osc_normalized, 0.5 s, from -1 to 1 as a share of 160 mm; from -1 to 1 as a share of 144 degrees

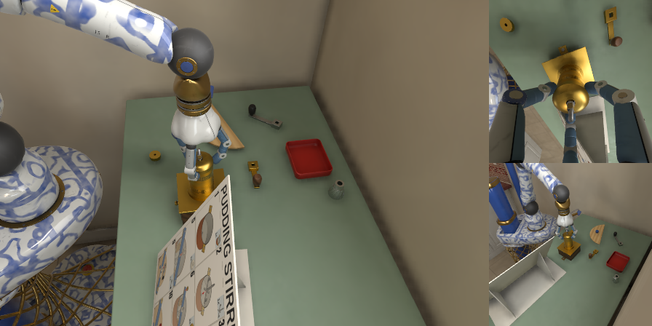R 357 -276 157, 0 0 -100, 11 -99 0, 49, tips 0 -32 146, 29 17 146, -28 16 146. Base. Camera 83 -666 699, 48 45 -75, 72 -69 4

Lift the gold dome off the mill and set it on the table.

[0.001, 0.001, 0.068, 0.000, 0.000, 0.000, 0.53, 0.000, 0.011, -0.002, 0.000, 0.000, 0.000, 0.008, -0.002, -0.002, 0.000, 0.000, 0.000]
